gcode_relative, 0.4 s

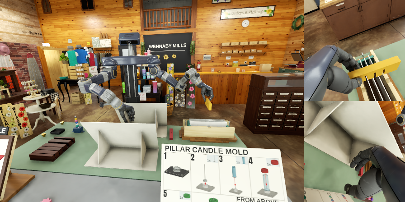R 532 -130 1034, 23 26 -94, -76 65 0, 38, tips 15 20 125, 24 73 126, 6 73 125, -10 40 66, -21 39 59. L 576 452 1124, 33 -14 -93, -39 -92 0, 12, tips 15 -33 125, 24 -59 126, 7 -60 125, -10 -43 56, -22 -42 51. Base. Camera 1410 -235 1446, -91 28 -30, 30 95 -3

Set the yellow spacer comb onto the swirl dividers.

T1 G91 G1 X0.2 Y0.4 Z0.0 A0.0 B0.0 C0.0 S38.1
T2 G91 G1 X1.7 Y0.6 Z-70.8 A-1.2 B-1.8 C0.4 S0.0
